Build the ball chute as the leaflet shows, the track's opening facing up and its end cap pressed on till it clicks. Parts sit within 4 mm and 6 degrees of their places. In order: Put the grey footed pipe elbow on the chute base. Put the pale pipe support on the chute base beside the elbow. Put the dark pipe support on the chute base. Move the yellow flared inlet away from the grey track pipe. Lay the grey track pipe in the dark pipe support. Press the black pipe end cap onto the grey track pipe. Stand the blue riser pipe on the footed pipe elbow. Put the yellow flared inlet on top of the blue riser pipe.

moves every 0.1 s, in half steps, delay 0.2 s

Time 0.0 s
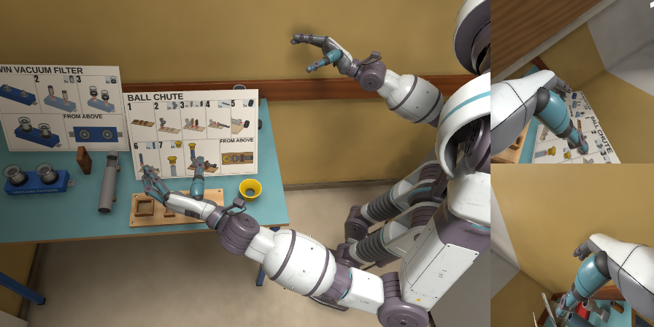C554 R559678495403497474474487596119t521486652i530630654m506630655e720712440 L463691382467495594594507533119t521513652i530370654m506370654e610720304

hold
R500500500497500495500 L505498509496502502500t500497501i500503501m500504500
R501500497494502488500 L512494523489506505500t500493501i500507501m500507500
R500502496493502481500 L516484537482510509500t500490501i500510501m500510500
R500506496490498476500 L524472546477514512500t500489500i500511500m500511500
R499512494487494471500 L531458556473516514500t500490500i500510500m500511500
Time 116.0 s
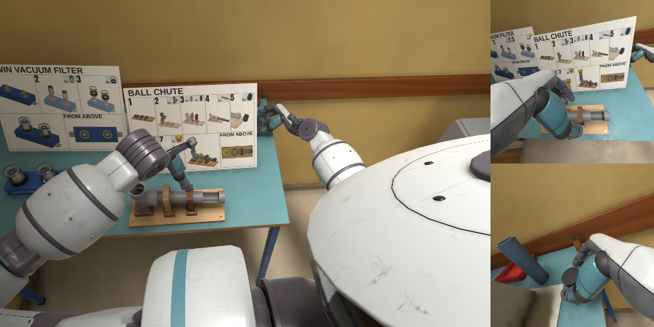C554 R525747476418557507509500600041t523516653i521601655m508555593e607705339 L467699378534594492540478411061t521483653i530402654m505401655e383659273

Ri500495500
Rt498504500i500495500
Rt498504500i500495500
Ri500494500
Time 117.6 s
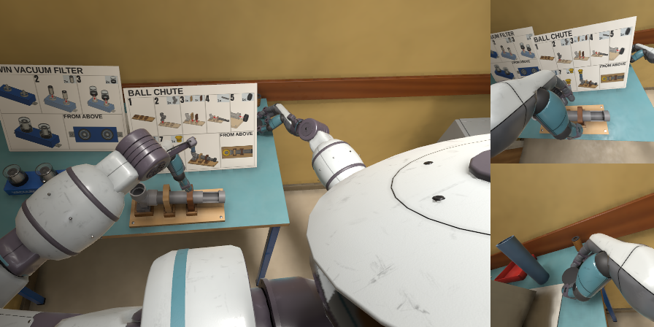C554 R525747476418557507509500600027t524523654i523587655m509555587e607705339 L467699378534594492540478411061t521483653i530402654m505401655e383659273

R502498501m500500496
R502478501503500499500
R503454499504498500500m500500496
R503440495514494498500t501509499i501491498m500501497
R506440487525490494500t500506499i500494499
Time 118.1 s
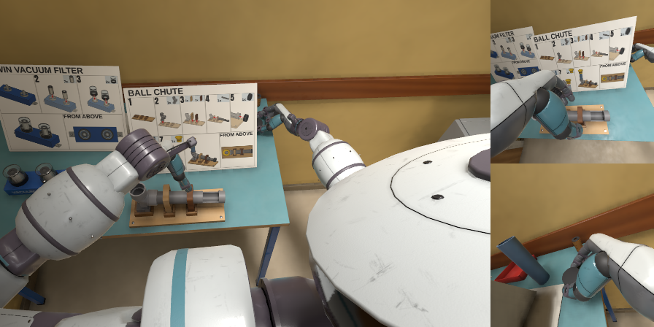C554 R525744476419558508509498600027t522524654i523587655m509555582e609705339 L467699378535594492540478411061t521483653i530402654m505401655e383659273

R511438481530486492500t501507499
R517434477532484493500t501509499i501492499
R519434474532480493500t501510498i501491498 L500500500
R519438469532480493500t501511499i501489498
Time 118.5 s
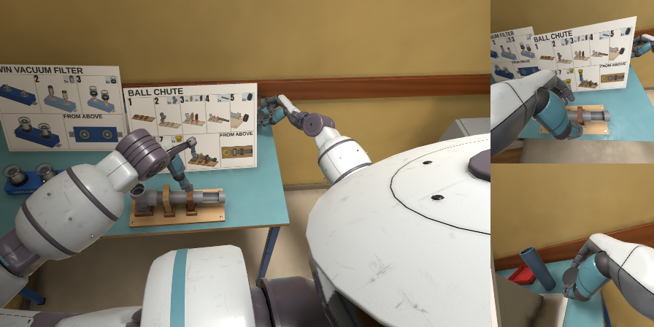C554 R527731473421560513500480598028t522523653i522587655m509556579e617705336 L467699378535593492540478411061t521483653i530402654m505401655e383659273

R518438466530480492500t501512498i501488497
R517442464530478492500t502513498i502487497
R518444462530476492500
R516450461528476491500t501513498
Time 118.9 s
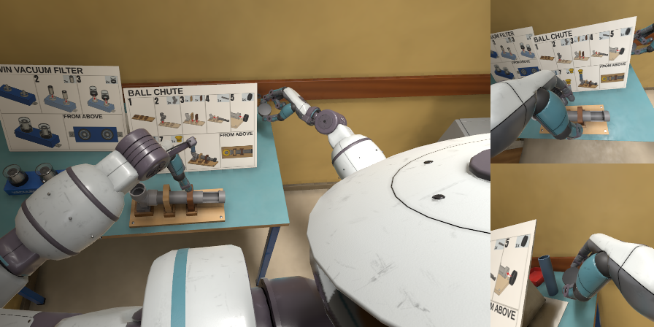C554 R531717467424563516485458590028t522523653i522587655m509556579e630703334 L467699378535593492540478411061t521483653i530402654m505401655e382659273

R514452460528476491500m500500499
R514452460528476491500
R512456459527476490500
R510460459527476488500
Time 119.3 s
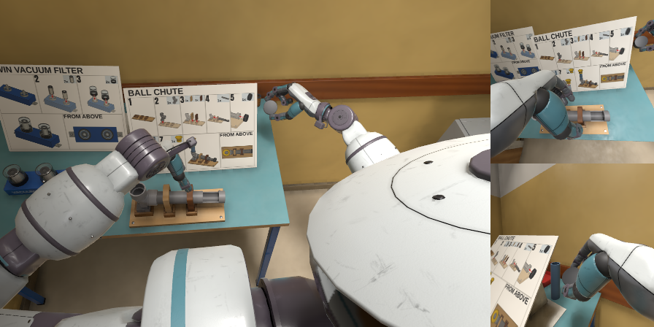C554 R534706459426565518467442574027t523523653i522587655m509556579e638701332 L467699378535593492540478411061t521483653i530402654m505401655e382659273

R509464458527474488500
R509466458527474490500
R507470457527474490500
R505474456527474488500
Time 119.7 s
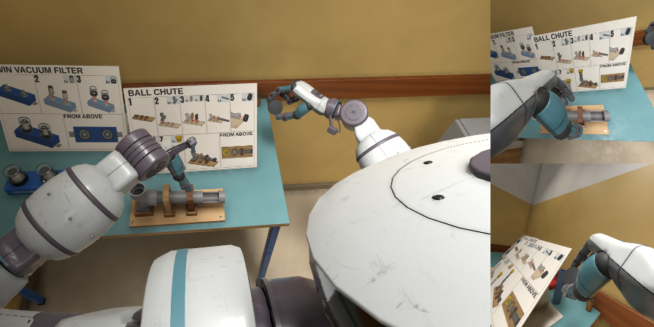C554 R536698450429568519450432554027t523523653i522587655m509556578e643700330 L467699378535593492540478411061t521483653i530402654m505401655e382659273

R502476457526474488500
R502478457525474489500
R501482456525474489500
R500486458526474488500
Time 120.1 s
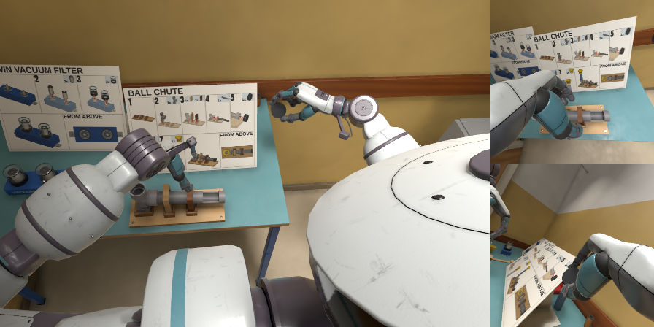C554 R537692440432570521436429529027t523523653i522587655m509556578e646698329 L467699378535594492540478411061t521483653i530402654m505401655e382659273

R498488457526474488500
R498490457526474488500
R495494458526472488500
R494498460525472489500
